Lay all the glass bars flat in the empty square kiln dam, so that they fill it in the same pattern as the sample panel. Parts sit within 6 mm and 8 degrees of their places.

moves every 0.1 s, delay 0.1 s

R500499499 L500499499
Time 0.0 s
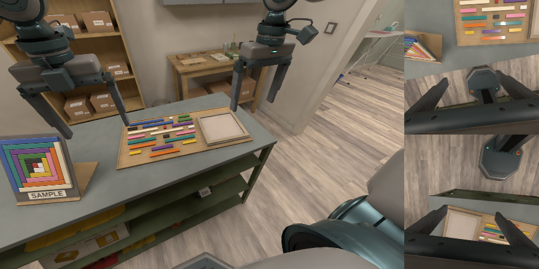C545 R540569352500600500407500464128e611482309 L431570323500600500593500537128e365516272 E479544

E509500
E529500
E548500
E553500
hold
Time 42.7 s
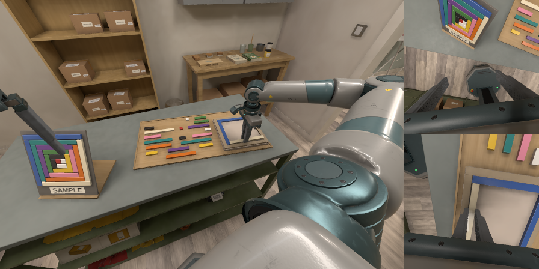C545 R554639381504600501480500598017e624554340 L406569293500600500577500564128e357516224 E460544

R500501496
hold
hold
R500499498
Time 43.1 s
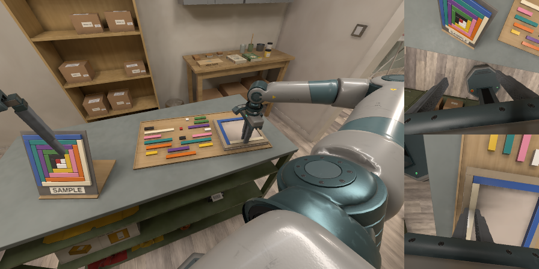C545 R554640380500600500480500598017e626553339 L406569292500600500577500564128e357516224 E460544

hold
hold
R500499498500500500510
R500499498500500500506
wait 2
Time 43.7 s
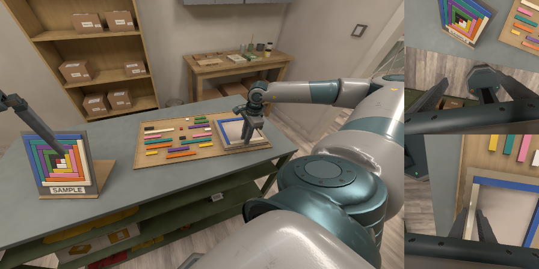C545 R554640380500600500480500598023e626553339 L406569292500600500577500564128e357516224 E460544

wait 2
R493487500
R485477502
R468474505
R453480508
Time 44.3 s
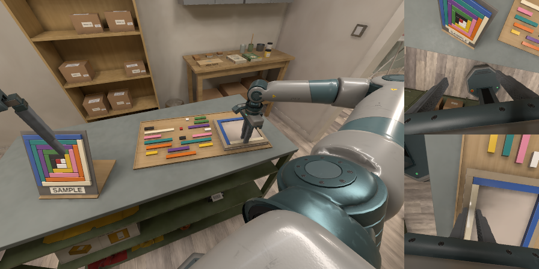C545 R552637380500600500480500598023e625553339 L406569293500600500577500564128e357516224 E460544

R438488511
R431494513e448524548
R427497514e440525548
R425498514e436521546
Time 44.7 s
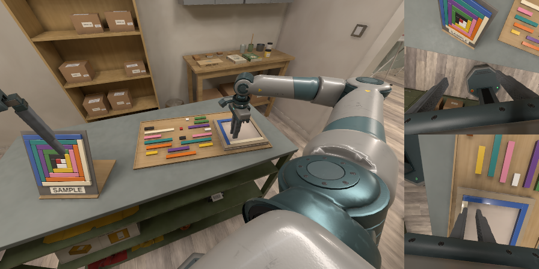C545 R537633383500600500480500598023e615560350 L406569293500600500577500564128e357516224 E460544

R425498513
R425498513
R425498513
R425498513
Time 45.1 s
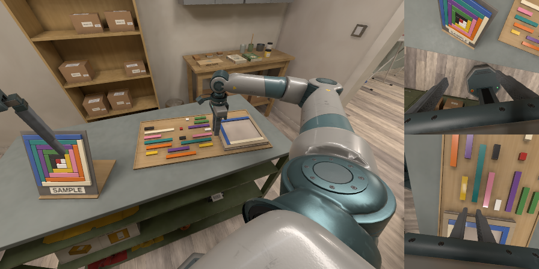C545 R511633388500600500480501598023e590567366 L406569292500600500577500564128e357516224 E460544

R425499513
R425499513
R425499514
R425498513
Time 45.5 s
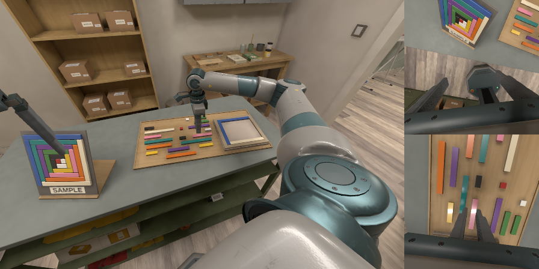C545 R489633393500600499480501598023e568571373 L406569292500600500577500564128e358516224 E460544

R425498513
R425498513
R425498514
R426500513
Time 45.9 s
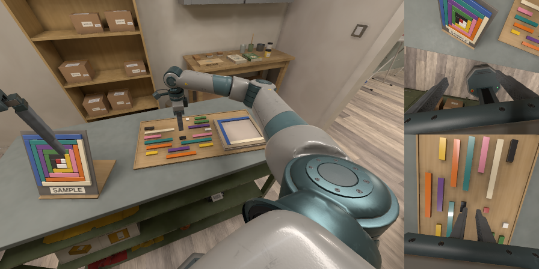C545 R466632397501600499480501598023e545572376 L406569292500600500577500564128e358516224 E460544

R430505513
R438512511
R456518508
R473520505
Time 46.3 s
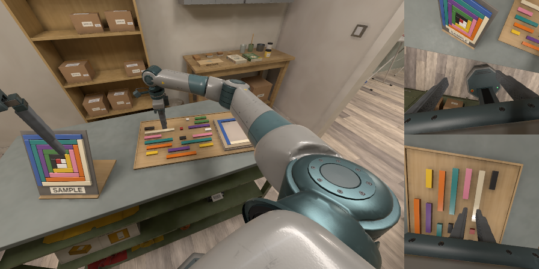C545 R448634401501600499480501598023e528572374 L407569292500600500577500564128e358516224 E460544

R488515503
hold
hold
hold
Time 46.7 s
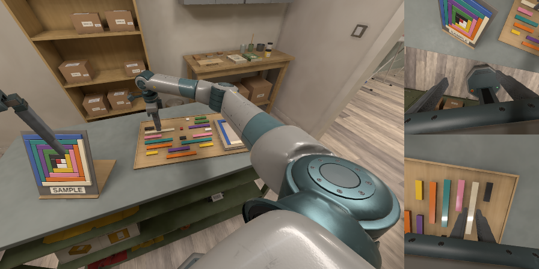C545 R441639402500600500480500598023e521574373 L407569292500600500577500564128e358516224 E460544

R501500499
hold
hold
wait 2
R502499499
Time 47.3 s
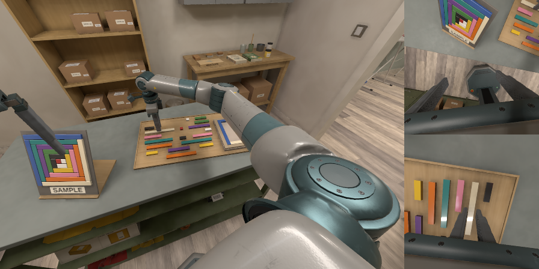C545 R441640402500600500480500598023e521574373 L407569292500600500577500564128e358516224 E460544

hold
hold
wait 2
R501502498
R500506498500499500500
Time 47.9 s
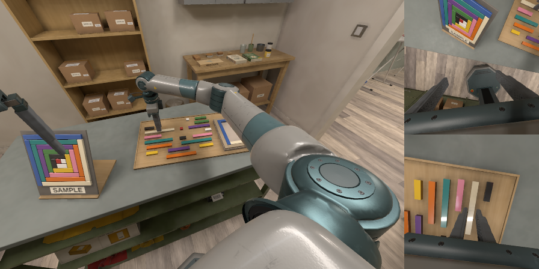C545 R441640402500600500480500598023e521574373 L407569292500600500577500564128e358516224 E460544

R500510498
R500511498
R500508499
R501505499
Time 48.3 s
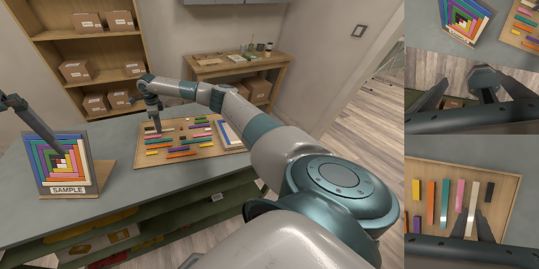C545 R441642402500600500479500598023e521576372 L407569292500600500577500564128e358516224 E460544

hold
R501500499500500500477
hold
hold
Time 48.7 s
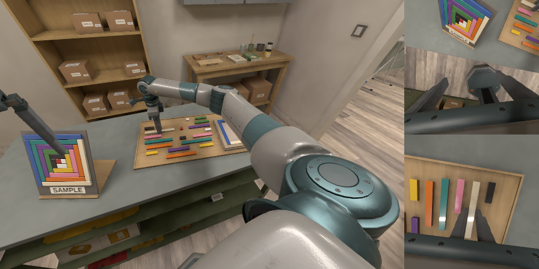C545 R441644402500600500479500598017e521576372 L407569292500600500577500564128e358516224 E460544

hold
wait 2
R500484499
R503470499500501500500
R516461499500507500500
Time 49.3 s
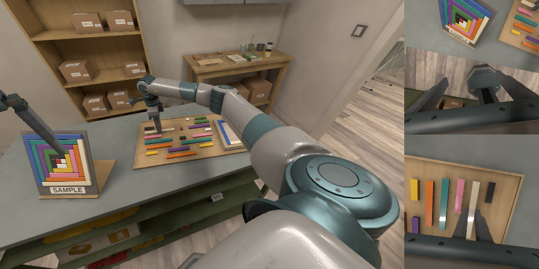C545 R441642402500600500479500598017e521576372 L407569292500600500577500564128e358516224 E460544

R533462499499514500500
R551473500499520500500
R564484501498522500500
R571493501498523499500
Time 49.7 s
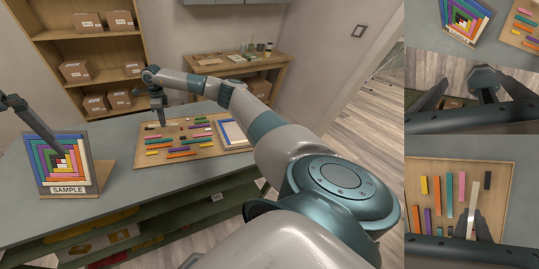C545 R453632402500600500496500600017e534572375 L407569292500600500577500564128e358516224 E460544

R575497501497524499500
R575499500498524499500
R576499500498524499500
R576499500498524498500e565495492
